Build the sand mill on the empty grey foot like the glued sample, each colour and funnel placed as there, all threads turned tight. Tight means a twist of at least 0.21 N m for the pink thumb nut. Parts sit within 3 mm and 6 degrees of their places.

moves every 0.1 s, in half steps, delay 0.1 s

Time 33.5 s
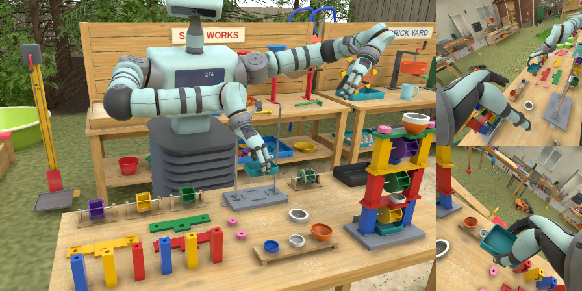C522 R530592453523597507531500405051t513507604i518571605m504571605e438553464 L595554500451587510520500598081t513510603i518411604m503410605e610534588

R495410554
R501420570
R504430580
R506438586
R508440590
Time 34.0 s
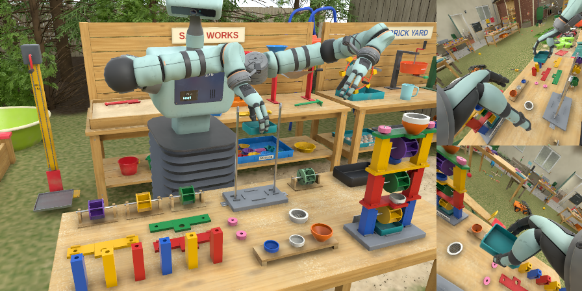C522 R530569468523597507531500405051t513507604i518571605m504571605e441536466 L595554500451587510520500598081t513510603i518411604m503410605e610534588

R509446593
R507454595
R507478592
R508514588
R505552568e545510513
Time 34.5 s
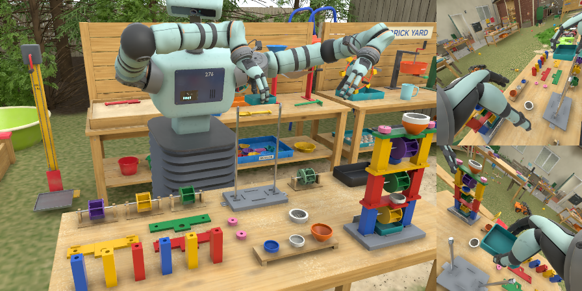C522 R533557494523597507530500405051t513507604i518571605m504571605e451517474 L595554500451587510520500598081t513510603i518411604m503410605e610534588

R502582538e538546498 L497496500
R499598514
R497602500t502518498i499488499
R497600498
R496600499e511586485
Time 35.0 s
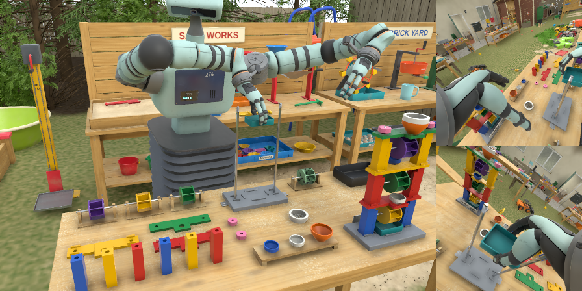C522 R534580503523597507530500405051t513507604i518571605m504571605e461527474 L595554500451587510520500598081t513510603i518411604m503410605e610534588

R496600499e507588488
R497602498
R497600498
R497600498
R497600498
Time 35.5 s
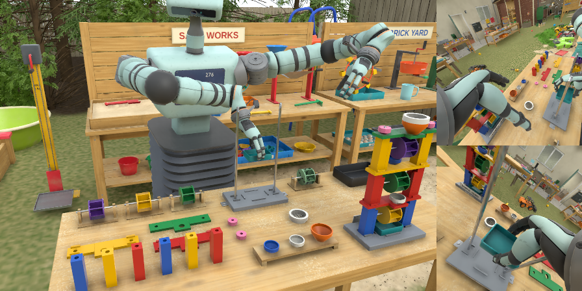C522 R534609502523597508531500405051t514507604i518571605m503571605e463549473 L595554500451587510520500598081t513510603i518411604m503410605e610534588

R497600498
R497586498
R497562498e485568511
R497536500e480560510
R496514502e485538507
